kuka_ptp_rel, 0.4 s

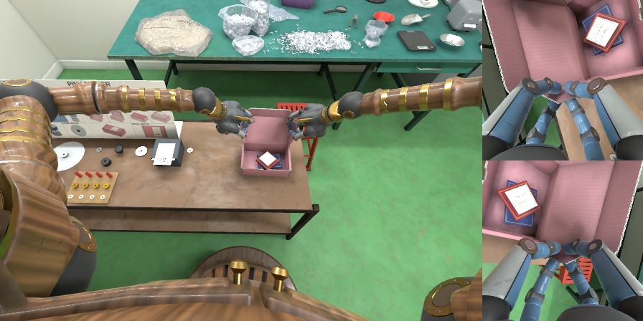R joints 44 100 -126 108 77 -20 90, 710 -133 162, 32 45 -84, 92 -36 15, 15, tips 0 -18 178, 16 0 177, -4 17 178, -19 0 178. L joints 50 80 -110 115 53 -46 107, 690 88 162, 40 -39 -83, -84 -52 -16, 16, tips 0 18 179, 17 1 177, -3 -18 178, -19 -1 179. Torso joints 267. Base. Camera 105 10 856, 51 7 -86, 14 -99 0

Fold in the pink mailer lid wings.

R: PTP_REL {A1 7.85, A2 -8.04, A3 7.36, A4 -4.03, A5 24.68, A6 -6.61, A7 -37.97}
R: GRIP(42.1)
R: SET_thumb({thumb_x 0.0, thumb_y -6.2, thumb_z 0.1})
R: SET_index({index_x 8.4, index_y 0.0, index_z 0.6})
R: SET_middle({middle_x 1.4, middle_y 7.9, middle_z 0.5})
R: SET_ring({ring_x -9.0, ring_y 0.2, ring_z 0.6})
L: PTP_REL {A1 4.09, A2 2.50, A3 -2.76, A4 -1.55, A5 12.64, A6 11.82, A7 -16.71}
L: GRIP(39.8)
L: SET_thumb({thumb_x 0.0, thumb_y 5.8, thumb_z -0.4})
L: SET_index({index_x 7.7, index_y 0.0, index_z -0.1})
L: SET_middle({middle_x 1.1, middle_y -6.2, middle_z 0.1})
L: SET_ring({ring_x -9.2, ring_y 0.4, ring_z -0.4})
